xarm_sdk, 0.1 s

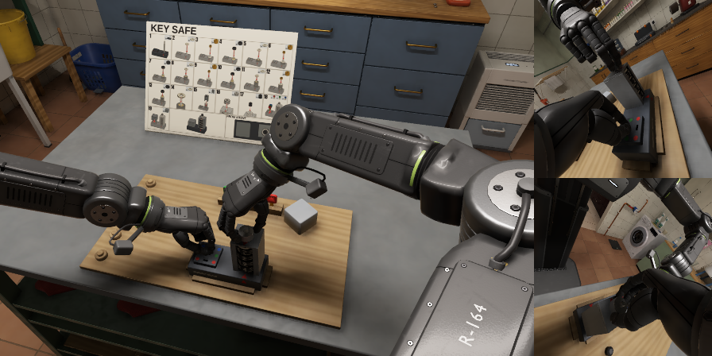R 453 -42 144, 0 -1 -100, -57 82 -1, 23, tips 12 22 104, 20 57 105, 5 58 105, -8 34 56, -18 33 50. L 452 43 58, -2 -32 -95, -48 84 -27, 0, tips 14 -39 101, 14 -46 104, 6 -38 53, -9 -35 47, -18 -35 43. Base. Camera 82 -174 638, 70 18 -69, 24 -97 -1
right.set_servo_cartesian([452.6, -42.3, 144.3, -179.6, 0.0, -145.5])
right.set_gripper_position(240)
right.move_thumb(12.4, 22.1, 104.4)
right.move_index(20.1, 57.4, 105.3)
right.move_middle(5.1, 57.7, 105.3)
right.move_ring(-8.3, 34.0, 55.6)
right.move_little(-18.0, 33.0, 50.0)
left.set_servo_cartesian([452.2, 42.7, 58.5, -164.2, -9.6, -152.9])
left.set_gripper_position(0)
left.move_thumb(14.4, -39.2, 101.2)
left.move_index(13.9, -45.7, 104.3)
left.move_middle(5.8, -37.9, 52.9)
left.move_ring(-8.8, -35.2, 47.3)
left.move_little(-18.2, -35.0, 42.8)
base.move(0.0, 0.0, 0.0)

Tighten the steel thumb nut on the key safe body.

right.set_servo_cartesian([452.7, -43.0, 143.8, -180.0, 0.0, -174.0])
right.set_gripper_position(54)
right.move_thumb(14.4, 38.1, 99.4)
right.move_index(19.2, 49.4, 103.3)
right.move_middle(5.1, 49.6, 102.3)
right.move_ring(-8.3, 34.0, 52.7)
right.move_little(-17.9, 33.0, 48.2)
left.set_servo_cartesian([452.4, 43.0, 52.8, -164.7, -9.7, -152.9])
left.move_thumb(14.9, -47.8, 97.3)
left.move_index(16.1, -31.6, 97.7)
left.move_middle(5.8, -37.9, 52.7)
left.move_ring(-9.0, -35.2, 47.3)
left.move_little(-17.6, -34.3, 43.4)
base.move(-0.2, 0.1, 0.0)
